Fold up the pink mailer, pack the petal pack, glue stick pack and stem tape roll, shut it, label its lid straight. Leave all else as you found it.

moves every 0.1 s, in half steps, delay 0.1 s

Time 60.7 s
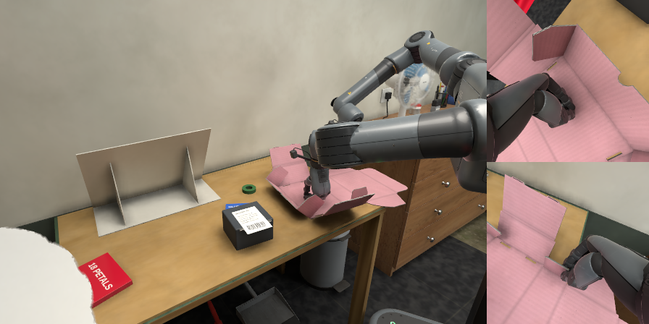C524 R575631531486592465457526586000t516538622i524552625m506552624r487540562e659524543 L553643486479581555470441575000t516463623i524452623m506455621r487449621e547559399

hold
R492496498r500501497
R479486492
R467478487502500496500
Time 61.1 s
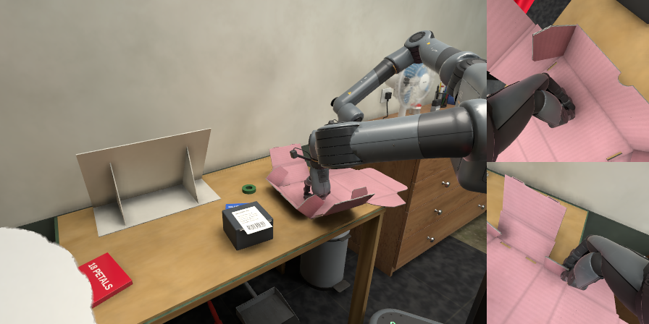C524 R575630531486592465457526586000t516538623i524552625m506552624r487541558e658524543 L553643486479581555470441575000t516463623i524452623m506455621r487449621e547559399

R458478483502500492500i499485494m500490495r500501499
R450482483506498483500e432484486
R447486480512496470500e406486478 Lt501497499
R444490475516494460500
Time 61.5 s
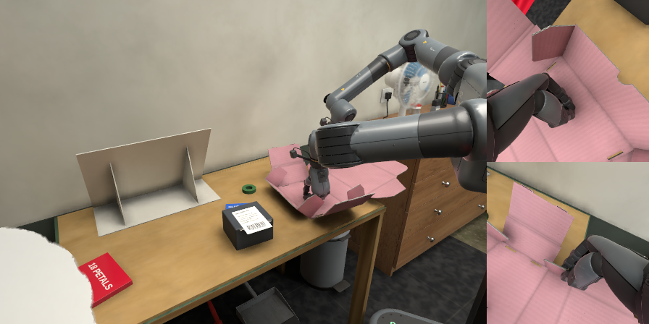C524 R569627528493594468459527587000t516537623i524552625m506551623r487542557e650522542 L553643486478581555470441575000t516463623i524452623m506455621r487449621e547559399

R443496470518492455500
R444504468516490456500 L500516500
R448512466512488461500 L500516500500498500500t500497499
R453520467506488471500t505524490i499487494m500492496r500501499
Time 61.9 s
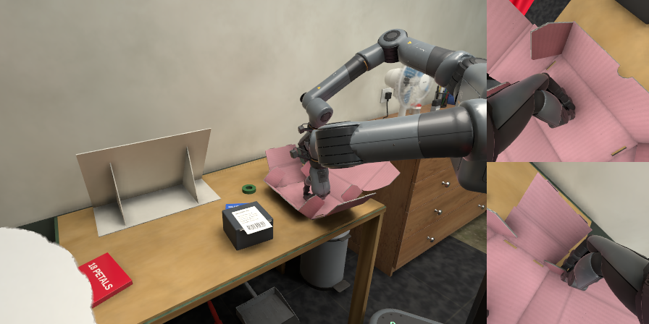C524 R560625524525595481463527589000t515536623i524551625m506551623r487542557e627522534 L553643487478580555470441575000t517463623i524452623m506455621r487449621e547559399

R460528470501490486500
R465536476498492497500 Lr500499500
R471544482
R481540488
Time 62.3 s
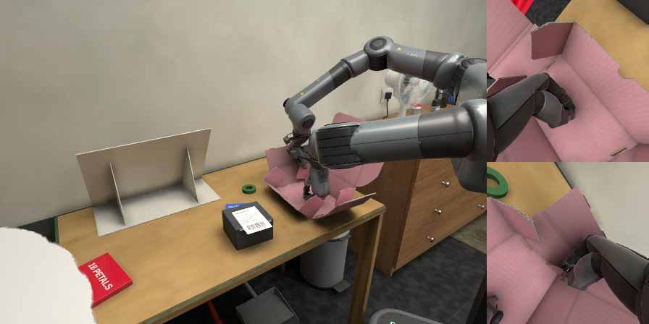C524 R551628519538591488459529587000t516536623i524551625m506551623r486543556e614527527 L553643487478580555470440574000t517464623i524452623m506456621r487449621e547559399

R494530494
L497514499498500501500
R506516503 L498514501
hold
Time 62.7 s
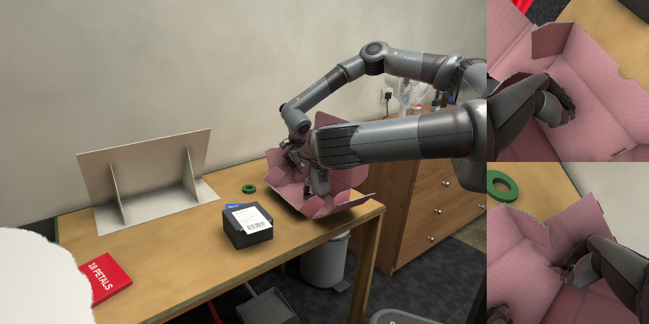C524 R548632517538592488458529586000t517536623i524550624m506551622r486543556e611530525 L553643487478580555470440574000t517464623i524452623m506456621r487450620e547559399

Rt503525490m500493498 L500490496
L505444488
L504406479501500502500
L503394466504500502500t502489496i500505498m500502499e478438450
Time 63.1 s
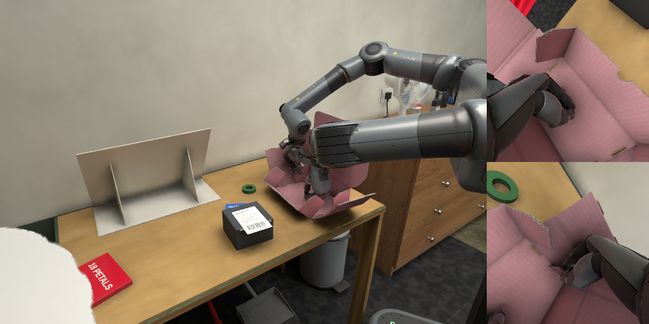C524 R547632518538592487459529586000t517536623i524550624m506551623r486543556e611530525 L553635485478581555470441575000t516462622i524449624m506449624r487449621e544554395

R509512499 L492404447506500503500t503480491i499511495m500505497
L474416427508500502500t503481491i499511495m500506497
L458440416507500508500t502491496i499506497m500502499
L450470414504500514500t501500500i500502500m500500501
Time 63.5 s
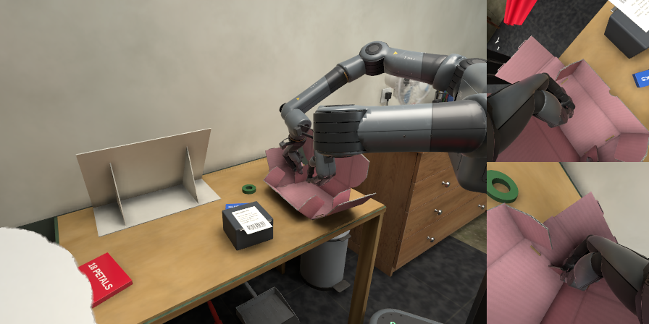C524 R548632517538592487459529586000t517536623i524550624m506551623r486543556e611530525 L550616472476577559471436571000t516457620i524450624m506450623r487449621e541543377

L443490415501500522500t501503501i500500501m500499501
L434498414499500526500
L444500431499502522500
L474502467t501496498i500503498m500501499
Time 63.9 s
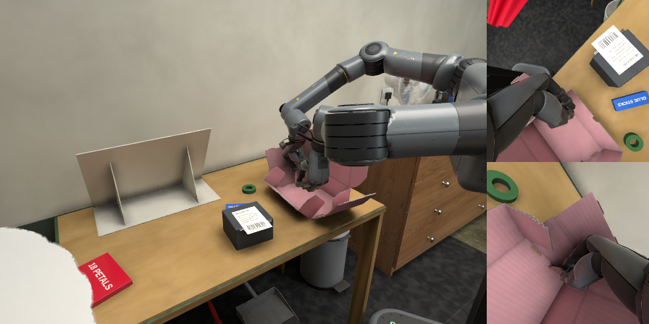C524 R548632517538592487459529586000t517536623i524550624m506551623r486543556e611530525 L538613456466572561481432570000t516461622i524449625m506449624r487449621e542541362

L494500494498500504500t502486495i499508496m500504498
Lt502484494i499509496m500504498
Lt501494498i500504498m500502499
Rt502526489m500494498 Lt501503501i500499500m500499500
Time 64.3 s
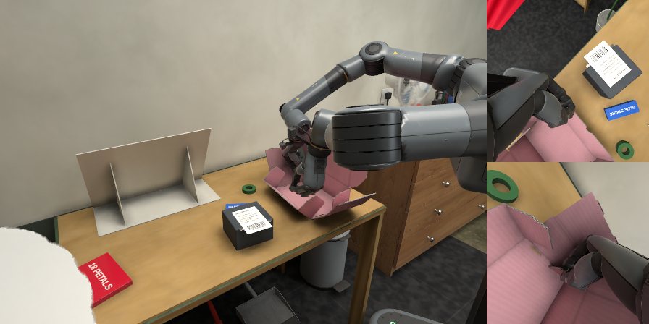C524 R548632517538592487459529586000t517536623i524550624m506551623r486543556e611530525 L535613452463571560485431571000t516458621i524450624m506450624r487449621e543540358

L497512499500496500500
L493532500500492500500t500502500
L497542502500490500500t500501500i500501500
L508536507t501496499i500503499m500502500e496514516
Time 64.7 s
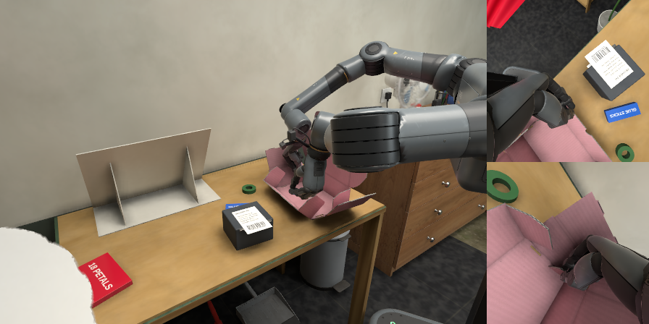C524 R548632517538592487459529586000t517536623i524550624m506551623r486543556e611530525 L534616451461571559483431571000t516461621i524448624m506449624r487449621e542542359

L520522511500496500500t502487495i499509497m500504498
L528508516t500506502i500499501m500500501
L532502519t500507502i500498501
L531500521
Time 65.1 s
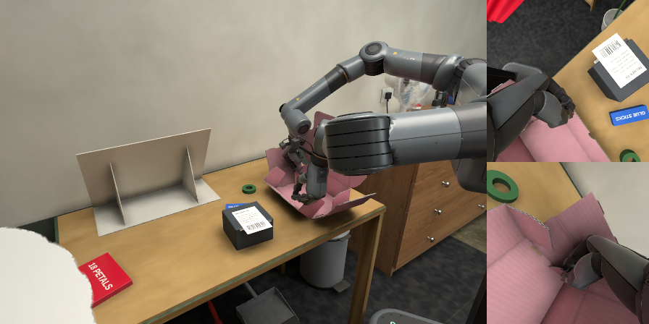C524 R548632517538592487459529586000t517536623i524550624m506551623r486543556e611530525 L538621454459571558480431570000t516461622i524448625m506450624r487449621e541544364

L532502523t500501501
L534504522
L533506520t500498500i500501500
L533510520t500497500
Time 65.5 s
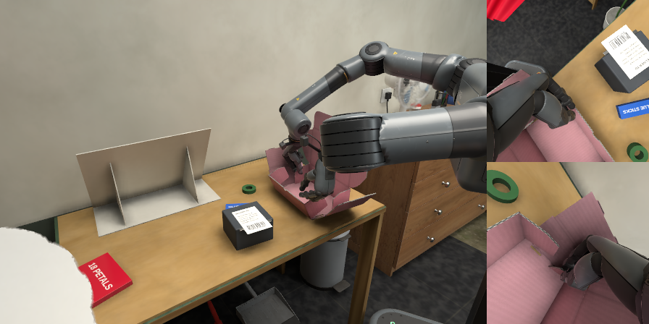C524 R548632517538592487459529586000t517536623i524550624m506551623r486543556e611530525 L545621458459571557480431570000t516465623i524447625m506449625r487450620e541546369

L532512519501500497500t500497500
L530514515501500495500t500497500
L527514514501500490500t500497500
L525514511503500485500t500496500
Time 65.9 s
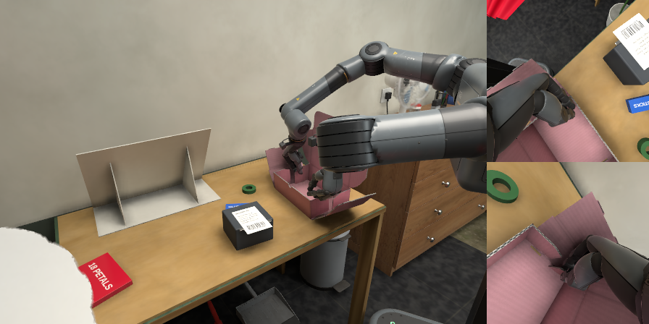C524 R548632517538592487459529586000t517536623i524550624m506551623r486543556e611530525 L551623461460571558479431570000t516462623i524448625m506451624r487450620e541548373

L525514511505500481500t501491497i500506497m500500499
L524514509503500482500t501496498i500503498m500498500
L527512510499500491500t501497499i500502499
L531510514492500507500t500497499
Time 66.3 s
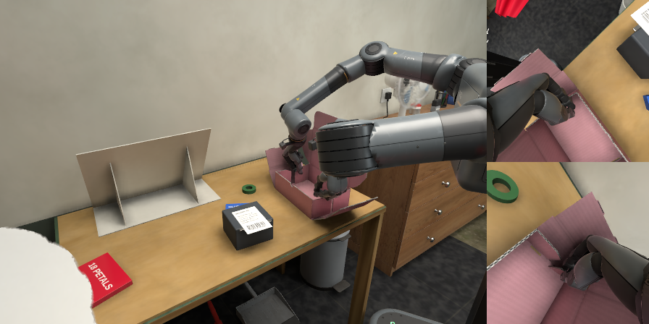C524 R548632517538592487459529586000t517536623i524550624m506551624r486543556e611530525 L557625463469574559470433568000t517461623i524449624m506454622r487449621e541551374

L526508517490500515500t500497499
L520510518492500514500t500497499
L514510515496500509500
hold
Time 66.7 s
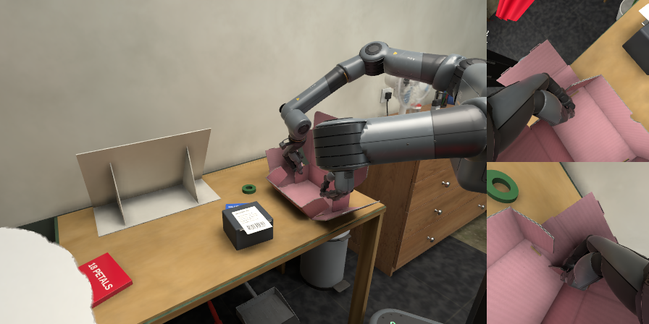C524 R548632517538592487459529586000t517536623i524550624m506551624r486543556e611530525 L562627466464575555475435572000t517460623i524449625m506450624r487450620e541552382

R505510501
L501504502
hold
L501506502
L501510502
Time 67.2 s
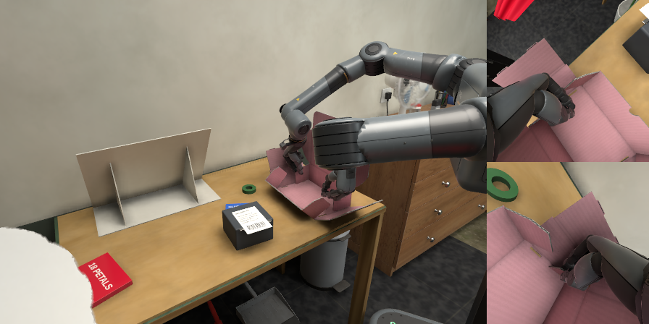C524 R548632517538592487459529586000t517536623i524550624m506551624r486543556e611531525 L563627466463575555477435572000t516460623i524449625m506450624r487452619e542552384

L501510502
L499510503
L500510504
hold
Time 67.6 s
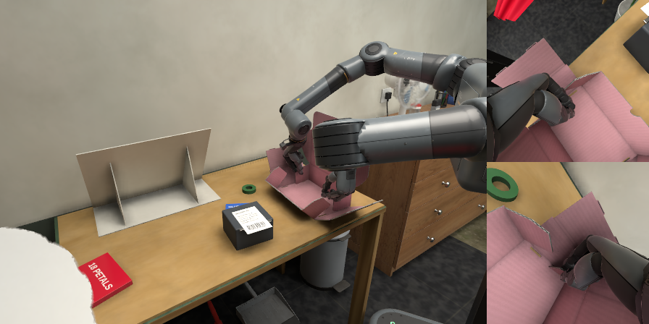C524 R548632517538592487459529586000t517536623i524550624m506551624r486543556e611531525 L563628466463575555476435572000t516460623i524449625m506450624r488455618e542553384

L499508503498498501500
hold
hold
Rm500495498 L501484502
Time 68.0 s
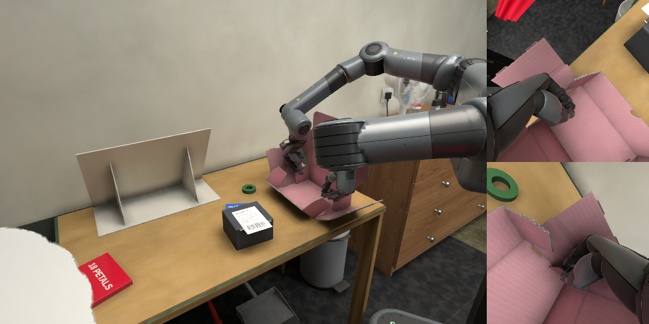C524 R548632517538592487459529586000t517536623i524550624m506551624r486543556e611531525 L563628466463575555476435572000t516460623i524449625m506450624r488456618e542553384

L501460502502500499500
L494446497510500494500
L486446485518498487500
L475456473524498481500
